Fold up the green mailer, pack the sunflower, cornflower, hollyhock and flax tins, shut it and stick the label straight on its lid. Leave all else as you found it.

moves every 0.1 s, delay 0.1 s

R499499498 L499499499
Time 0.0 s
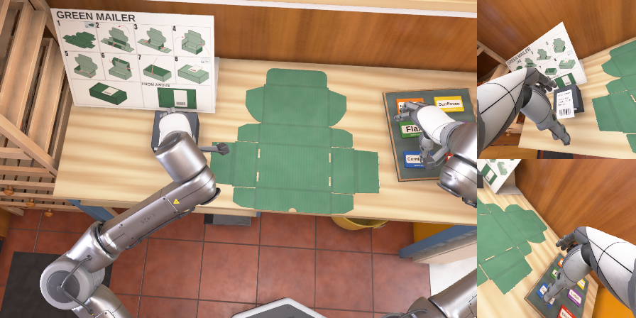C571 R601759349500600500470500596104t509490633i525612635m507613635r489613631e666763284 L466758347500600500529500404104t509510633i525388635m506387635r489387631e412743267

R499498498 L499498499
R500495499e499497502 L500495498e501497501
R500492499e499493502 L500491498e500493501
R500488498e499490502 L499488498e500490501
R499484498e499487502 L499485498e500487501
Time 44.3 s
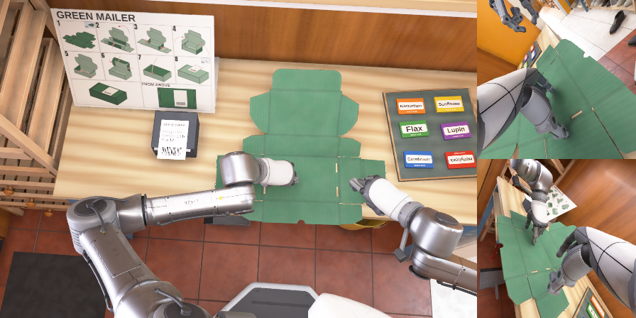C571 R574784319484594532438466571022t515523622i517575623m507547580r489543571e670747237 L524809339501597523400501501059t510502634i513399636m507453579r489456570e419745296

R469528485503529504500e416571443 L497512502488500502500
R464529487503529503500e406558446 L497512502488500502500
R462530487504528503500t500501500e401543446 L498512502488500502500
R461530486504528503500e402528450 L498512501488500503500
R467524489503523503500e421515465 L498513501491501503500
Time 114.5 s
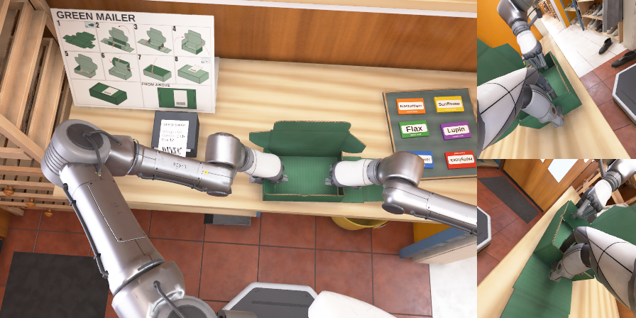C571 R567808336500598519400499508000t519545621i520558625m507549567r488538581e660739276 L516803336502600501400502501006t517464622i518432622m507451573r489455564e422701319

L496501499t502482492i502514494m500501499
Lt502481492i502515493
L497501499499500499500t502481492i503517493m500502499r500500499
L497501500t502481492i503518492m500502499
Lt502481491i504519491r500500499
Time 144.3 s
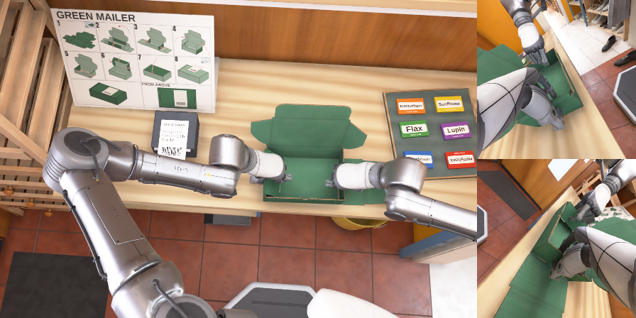C571 R568807335501597522400499509000t519546621i521560624m507548568r489534578e661739274 L517803335500600500400500496014t517469621i518425623m507451568r489453560e420706317

R500502500497500500500
R501502500497500500500r500499504
Ri501492497
Rr501501506
Rr501502508
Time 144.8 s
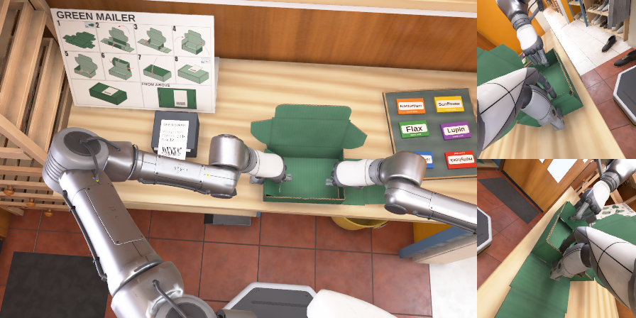C571 R568807335500598518400499509000t519547621i521560624m507548568r489533578e661738275 L517803335500600500400500496014t517469621i517425623m507451568r489453560e420706317

Ri500491496r501503509
R500503500r500503509
Rr499503508
hold
hold
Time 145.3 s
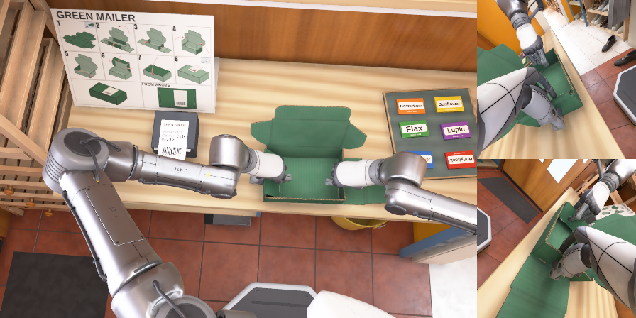C571 R567806335500598519400499509000t519547621i520561624m507548568r490534583e661738275 L517803335500600500400500496014t517469621i517425623m507451568r489453560e420706317

hold
R501505500
R501506500
R501507500 Li500501499
R501508500
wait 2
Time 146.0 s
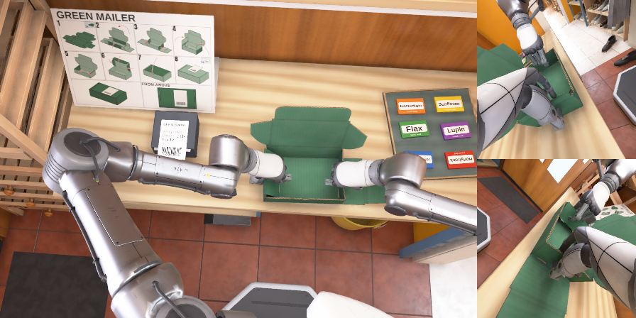C571 R567807335500598520400498509000t519547621i520561624m507548568r490534583e661738275 L517803335500600500400500496014t517468621i517425623m507451568r489453560e420706317

R502507499
Rt502509495
R501507499i501494498 Li500500501
R501507498r500501503
hold
Rt502509496
hold
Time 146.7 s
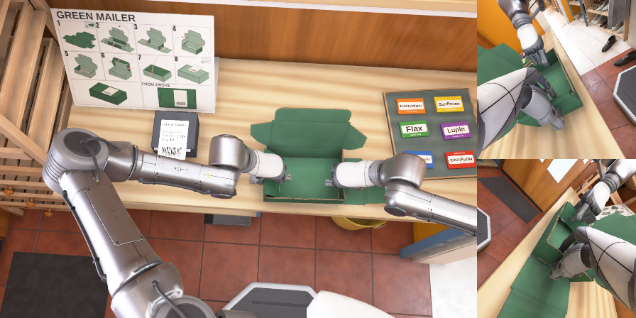C571 R567807335500598520400499509000t519547620i520561624m507548568r490533583e661739275 L517803335500600500400500496014t517468621i517425623m507451568r489453560e420706317

hold
R501506498r500501503
R501506497 Li501500500
R501507496 Lt500499500
R501507496t501505498
R501507495i500496498 Li500501499
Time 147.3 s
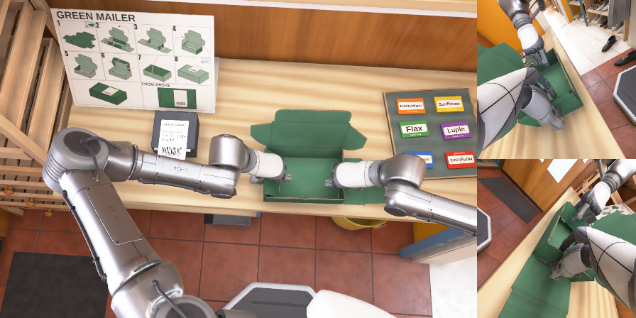C571 R567807335500598519400499509000t519547620i520561624m507548568r490533582e661739274 L517803335500600500400500496014t517468621i518424624m507451568r489453560e420706317

R501507495r500501502
hold
hold
R501508495t501503499
R502509495i500497499 Li499501500
Rr500501502
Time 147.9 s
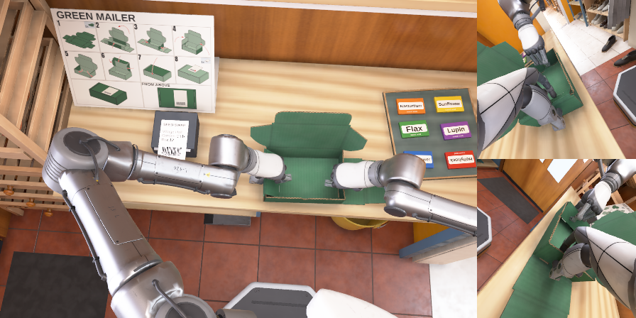C571 R567808335500598519400499509000t519546620i520562624m507549567r490533582e661739274 L517803335500600500400500496015t517469621i518424623m507451568r489453560e420706317

R503510495
hold
hold
hold
hold
hold
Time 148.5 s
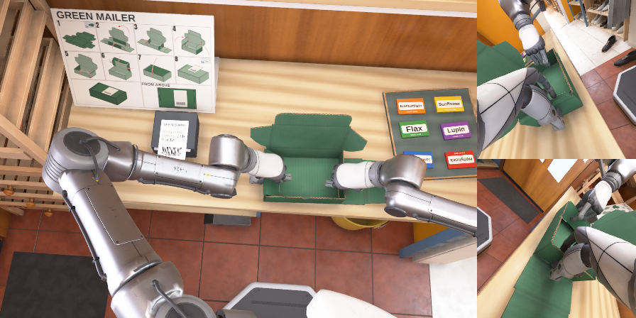C571 R568808334500598519400499509000t519546621i519561624m507549566r490533580e661739274 L517803335500600500400500496015t517469621i517424623m507451568r489453560e420706317

Lt500498500
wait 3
Li500501500
Lt500498499
L501500499500501500500t500495499i501505499m500502512r500503510
L501500499500502499500t501486496i502514495m500502509r500503508
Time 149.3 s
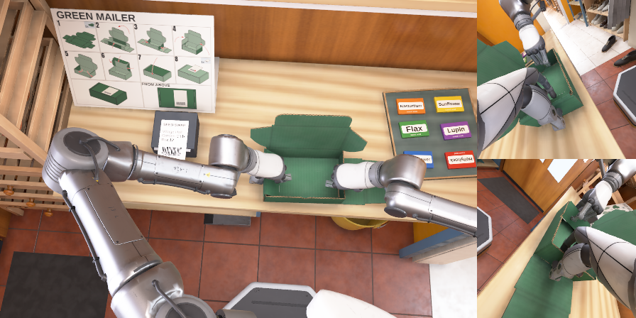C571 R568808334500598519400499509000t519546621i519561624m507549566r490533580e661739274 L517803335500600500400500496015t517469621i517424623m507451568r489453560e420706317

L501500498500503498500t502478493i504522491m500500504r500501503
L501501497500504498500t502477491m500500497r500500497
L502501497500503498500t502474490i502513495m500500497
L501501497t503473489i502510497m500500497r500499497
L501501498499501499500t503474490m500500497r500499497
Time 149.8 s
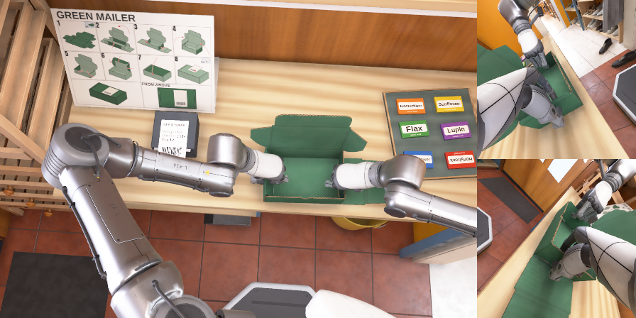C571 R568808334501598519400499509000t519546621i519561624m507549566r490533580e661739274 L517803335502600501400502501003t517465621i520438619m507452572r489456565e421704318

L500501499t502475489i502512495m500500497
L500501499500500500500t503477489i502513494m500500497r500499498
L500502499t503477489i502514494m500499498r500499498
Lt502477489
Lt503477489
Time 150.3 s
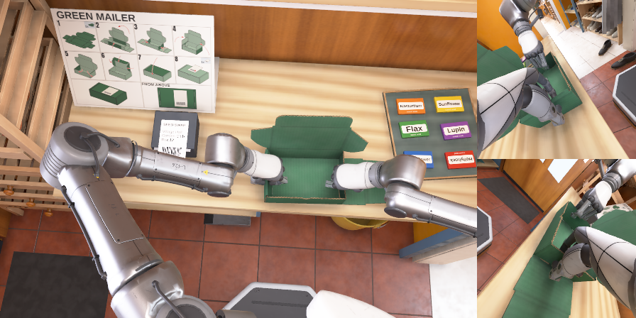C571 R568808334500598519400499509000t519545621i519561624m507549566r490533581e661739274 L516803335503600500400503502001t518461621i520437621m507452568r489454561e421703318

L500502499t503478489
Lt503478489
Lt503478489
Lt503478489
Lt503478489
Lt503478489
Lt503478489
L500503499t503478489
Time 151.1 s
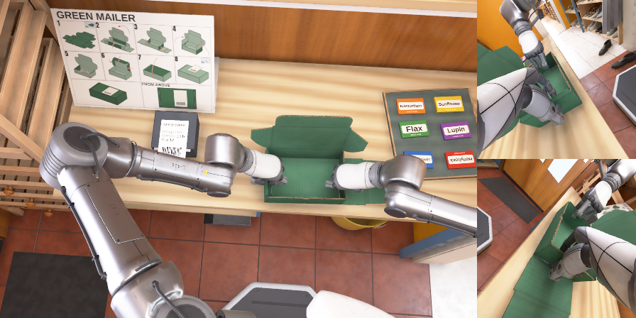C571 R568808334500598519400499509000t519545621i519561624m507549566r490533580e661739274 L516803335504600500400504502000t518461621i520437621m507451568r489454560e421703318

L500506499t503478489
L501509499t503478489i501514494
L501512499t503478489
L501513499t502480492i503516492
L501513499t502480493
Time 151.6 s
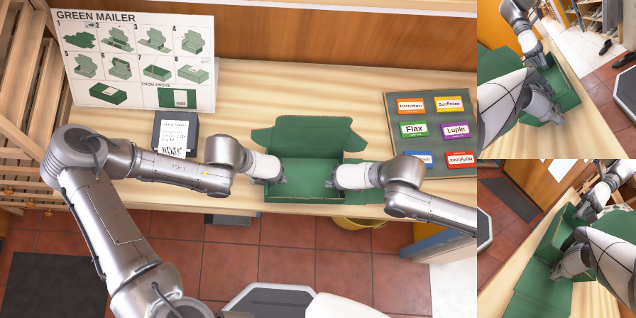C571 R568808334501598519400499509000t519545621i519561624m507549566r490533581e661739274 L516803335504600501400504502001t518461620i519437620m507451567r489454560e421703318

Lt502480493
L500511498t502479492i493513492
Lt502478491i491511493
Lt502478491i492512493
L500510497499501499500t502478491i498513492
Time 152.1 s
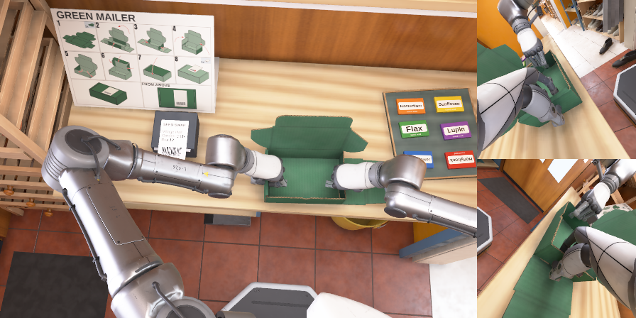C571 R568808334500598519400499509000t519545621i519561624m507549566r490533581e661739274 L517804335503600501400503501001t518462621i522439620m507450565r489454560e421705318

L499509497498501495500t502478492
L499508497498500492500t502478491
L499508497499500490500t502478491
L499508497499500490500t502477491
L499507497499500490500t502477491
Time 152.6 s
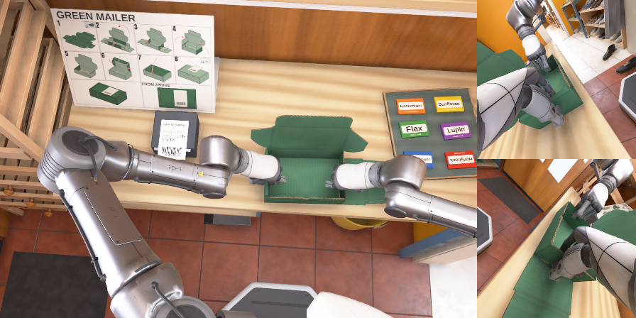C571 R568808334500598519400499509000t519545621i519561624m507549566r490533581e661739274 L517804335514599501401514503002t518463621i519439620m507449567r489454560e419704317

L499507498498499490500t502477490
Lt502477490
L500508498499500497500t502477490
Lt503477490
Lt503477490
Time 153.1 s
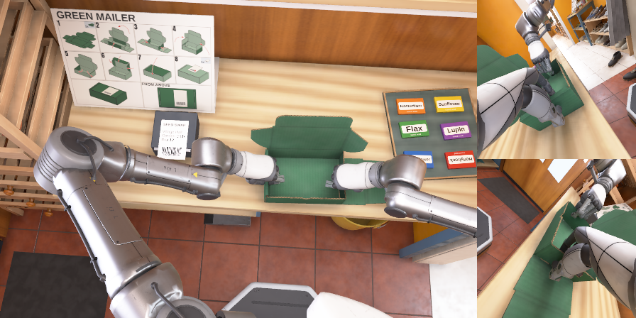C571 R568808334500598519400499509000t519545621i519561624m507549566r490533581e661739274 L517803335523597501403523502003t518463621i519439621m507449568r489454560e419703317

Lt502479491i502512493r500499500
L500510498499499500500t502481493i502509495
L501512498t501483494i501507496
Lt501485495
L500512498498500499500t501485495i501506497
Lt501486495i501505497
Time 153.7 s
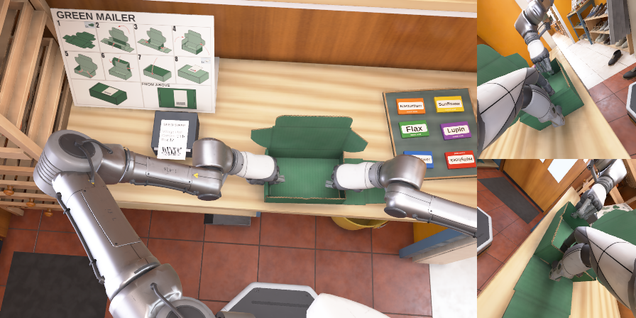C571 R568808334501598518400499509000t519545621i519561624m507549566r490533581e661739274 L517804335522598501402522502003t517463621i519439621m507449567r489453560e418704316

Lt501486496
Lt501486496i501504497
L500513498t501487496
L500514498499500500500t501487496i501504498
L500516498499500501500t501487496
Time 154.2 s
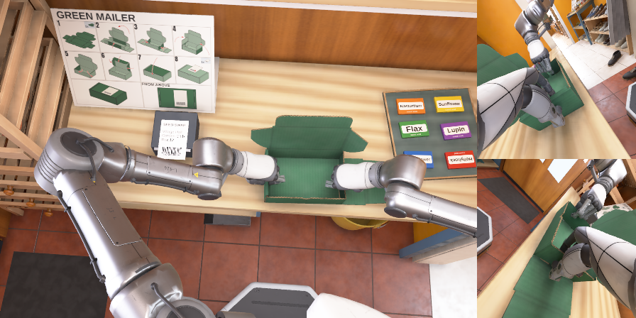C571 R568808334500598519400499509000t519545621i519561624m507549566r490533581e661739274 L517804335522598501402521502003t517464621i519439621m507449567r489453560e419704317

Lt501487496
Lt501487496
Lt501487496
Lt501487496
L500516498t501486496i500503498
L500518498498500500500t501486496
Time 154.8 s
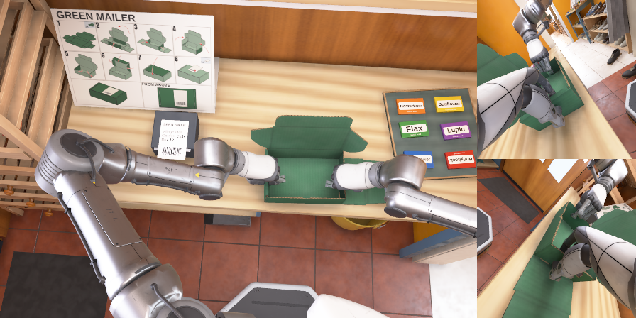C571 R568808334500598518400499509000t519545621i519561624m507549566r490533581e661739274 L517804335520598501402520502004t517464621i520439620m507450566r489453560e418704316

L500519497498500501500t501486497
Lt501486497
Lt501486497
Lt501486496
Lt501486496
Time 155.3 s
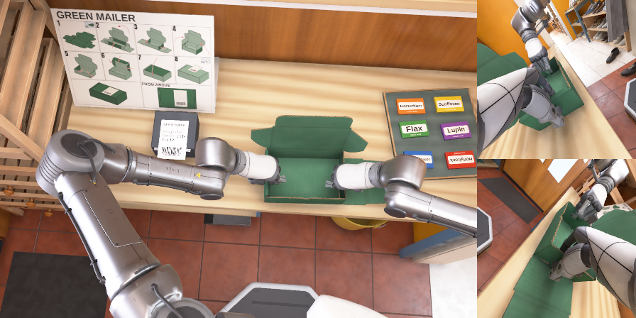C571 R568808334500598518400499509000t519545621i519561624m507549566r490533581e661739275 L517804335518598502402518503004t517465621i520440620m507450566r489453560e419705316

Lt501486496
L499519497t501486496
L499521497497499500500t501486496
L500522497497499501500t501485496
Lt501485496
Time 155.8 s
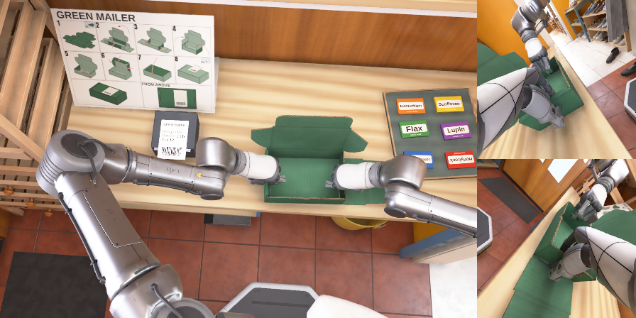C571 R568808334501598518400499509000t519545621i519561624m507549566r490533581e661739274 L517804335518598502402518502004t517466621i520440620m507450565r489453560e419705316

Lt501485496
Lt501485496
Lt501485496
L498519497497500500500t501486497i500500501
L498514497498500501500t501488498i500498501
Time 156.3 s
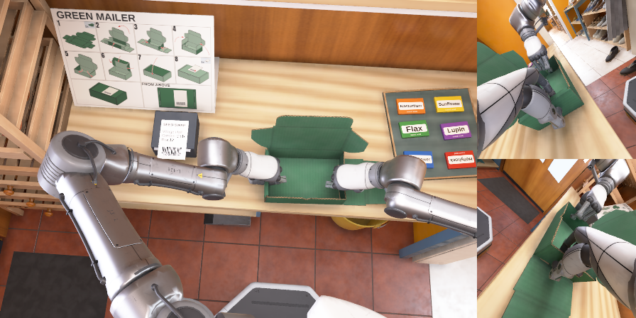C571 R568808334500598519400499509000t519545621i519561624m507549566r490533581e661739274 L518805335516599502401516502005t517466621i520440619m507450565r489453560e419706316

L498509497498499503500t501490498i500497501
L498504497497499503500t500492498i499497501
L498501497498500504500t500493498i499497501
L500501497499500507500t500495499
L501503498499499509500t500494499i500501500
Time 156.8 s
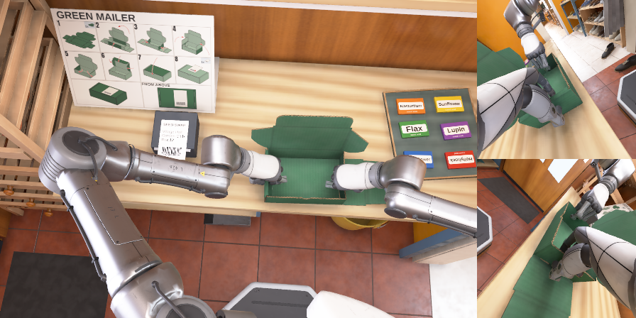C571 R568808334500598519400499509000t519545621i519561624m507549566r490533580e661739274 L517804335508600501400508502004t518463622i519435621m507450567r489453560e419705317

Rt500503499 L501504498499499510500t500495499
Ri500499499 L501505498499500510500t500496499
Rr500501502 L502506498499500511500t500496499i500502500
L501507498499500511500t500496499m500501503r500501501
L501508498500500511500t500496499
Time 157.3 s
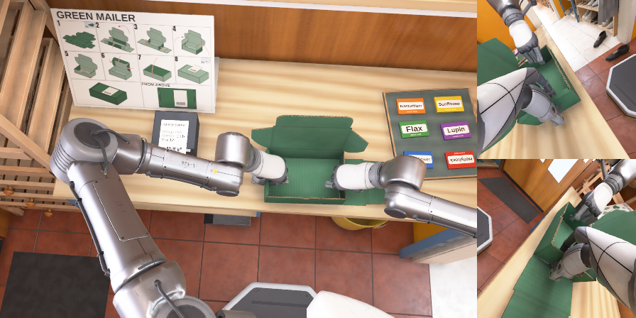C571 R568808334501598519400499509000t519545621i519562624m507549566r490533580e661739274 L516805335490599501401490502002t518462622i519436622m507451565r489453560e425703321

Rt500502500 L501508498500500510500t500495499
Lt500495499
L499506498t500495499
Lt500494499
Lt500494499
Lt501491497i501504498m500501505r500500501
L499504498t501483493i502512494m500501506
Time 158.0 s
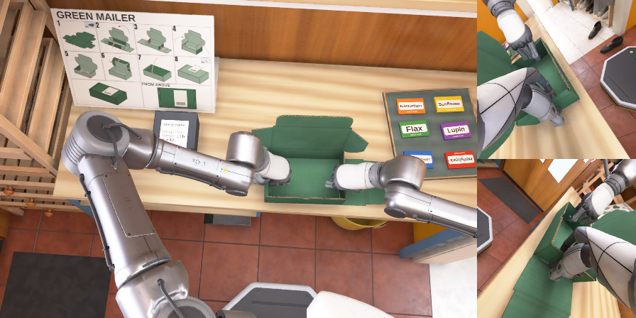C571 R568808334500598518400499509000t519545622i519562624m507549567r490533579e661739274 L517805335480598501402480502003t517463622i519437622m507451565r489454561e430702324

L499503498t502475489i504519489m500501505
L499502498t502475489m500500504r500500499
L499501498t502474488i503516491m500500503
Lt502474488m500500502
Lt502474488
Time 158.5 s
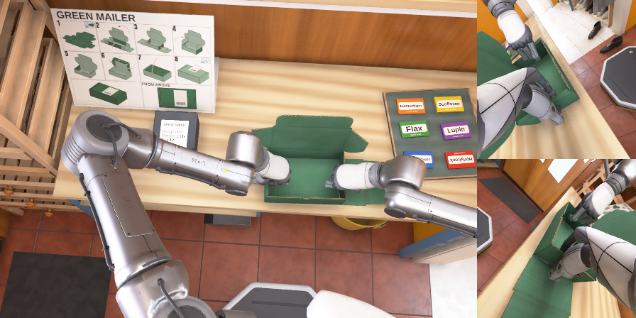C571 R568808334500598518400499509000t519545622i519562624m507549566r490533579e661739274 L516805335480598501402480502000t518461622i520440620m507451566r489454561e430702324

L499502498499499499500t502475488r500499499
Lt502475487
L499501498499500498500t502475487
L499501498499500497500t502475487
L499501498499499496500t502475487
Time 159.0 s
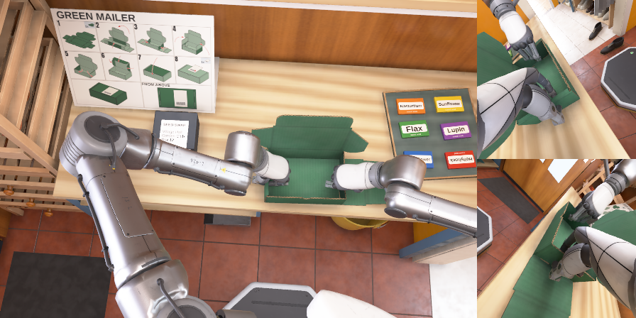C571 R568808334500598519400499509000t519545622i519562624m507549566r490533579e661739274 L516805335482598501402482502000t518461623i521440621m507450566r489453560e429702323

L499501498499499497500t502475487
L499501498499500498500t502475487
Lt502475487
Lt503474487
Lt503474487
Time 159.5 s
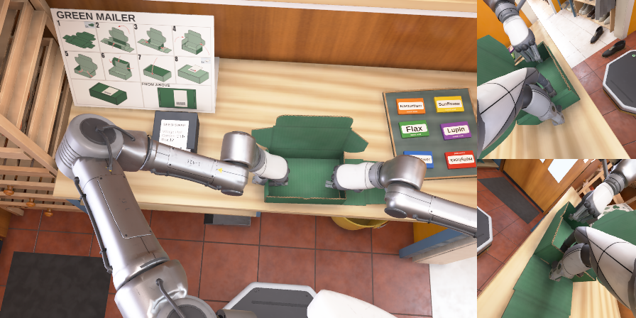C571 R568808334500598519400499509000t519545622i519562624m507549566r490533579e661739274 L516805335485599501401485502000t518461623i521441621m507450566r489453560e427703322

Lt503474487
L499503498499499498500t503474487
L499505498499499496500t503474487
L498507498499499496500t503474487i502515491
L498508498499499496500t503474486
Lt503473486
Lt503473487
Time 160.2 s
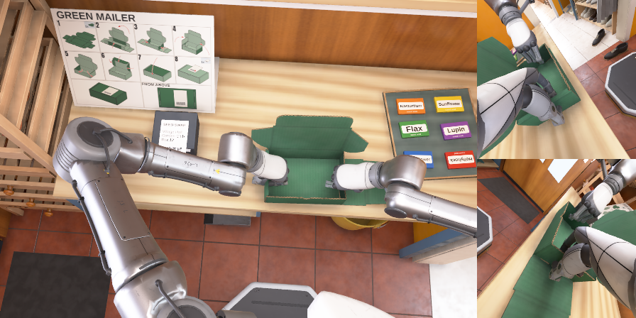C571 R568808334500598518400499509000t519545622i519562624m507549567r490533579e661739274 L517805335490599501401490502000t518462623i520442621m507450566r489453560e426704321

Lt503473487
Lt503473487
L497508498499499498500t503473487
L497510498499499495500t503473487
L497511498500499494500t503473487
L496511498499499495500t503473487
Lt503472487
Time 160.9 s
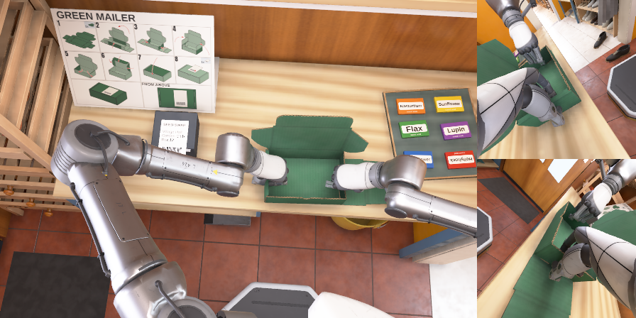C571 R568808334500598518400499509000t519545622i519562624m507549567r490533579e661739274 L517805335494600501400493502000t517463623i520443620m507450566r489453560e424705320

L496512498499499498500t503472487
Lt503472487
Lt503472487
L496512498499499497500t503472487
L496513498499499495500t503472487
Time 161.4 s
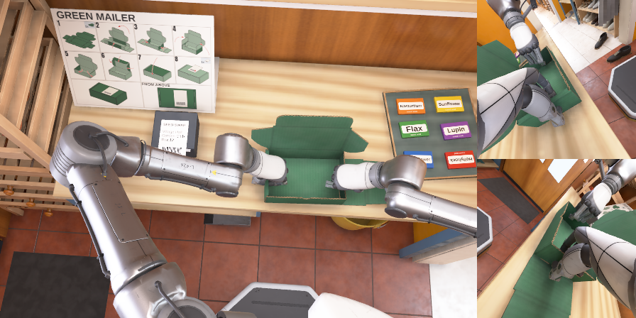C571 R568808334500598518400499509000t519545622i519562624m507549566r490533579e661739274 L517805335495600502400495502000t517463623i520444620m507450566r489453560e424705320

L496514498499499493500t503472487
Lt503472487
Lt503471487
Lt503471487
Lt503471487
L496514498498499496500t503471487
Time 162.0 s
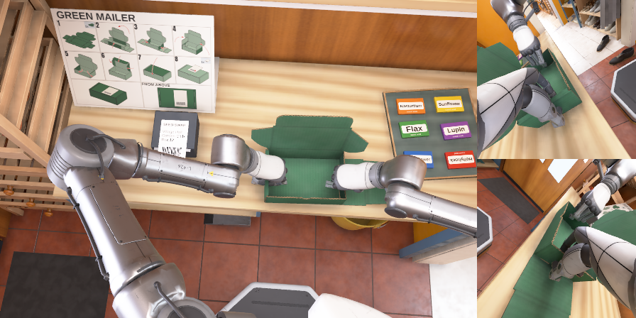C571 R568808334500598518400499509000t519545622i519562624m507549566r490533579e661739274 L517805335499600502400499502001t517464623i521445620m507450566r489453560e423705319

L495513498498499492500t503471487
L495511498499499488500t503471487
L494509498499499487500t503470487
L494508498499500487500t504470487
L495507498499500487500t504470486
